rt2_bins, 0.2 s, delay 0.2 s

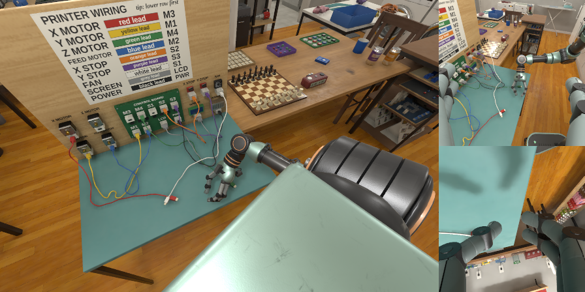R 358 -238 61, 1 68 -73, -95 22 20, 23, tips 0 -21 146, 12 20 147, -12 20 147. L 430 128 554, 0 -96 -29, -100 0 0, 126, tips 0 75 145, 12 -74 147, -12 -74 147. Base. Camera 107 -51 746, 45 -42 -78, -68 -73 0

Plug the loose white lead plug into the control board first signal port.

0 127 128 128 128 128 128 207 128 128 128 128 128 128 128 128 128 127 128 128 128 128 128 0 128 128 128 128 128 128 128 128 128 131 126 132
